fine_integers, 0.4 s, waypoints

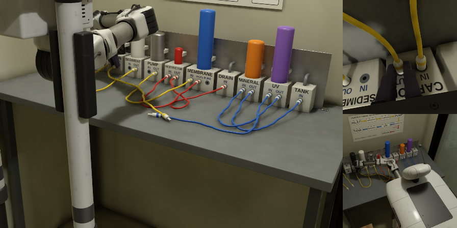R 869 337 49, 50 0 -86, -1 100 -1, 12. Base. Camera -471 -718 479, 81 46 -36, 51 -86 4
86897,33680,4887,-155,26132,-37,1238,0,0,0

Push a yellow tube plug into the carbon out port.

86470,33587,4889,-70,26215,-83,2538,-47,-15,1
